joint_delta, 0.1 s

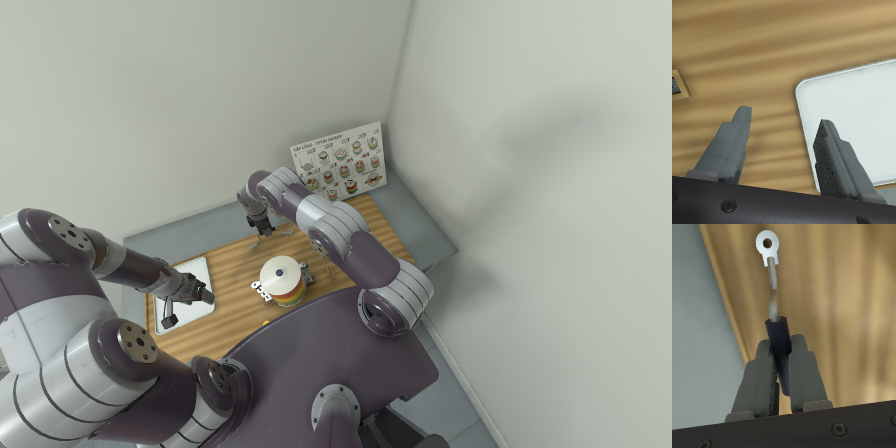R joints -22 69 13 56 0 42 -66, 544 4 93, 0 0 -100, -100 3 0, 15. L joints 14 19 43 105 0 12 -39, 355 263 160, 0 0 -100, 42 91 0, 55. Torso joints 827. Base. Camera 6 -30 889, 47 -24 -85, -45 -89 0

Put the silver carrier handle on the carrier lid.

R491400530589503484508493 L500499501501500499499500 B500500500
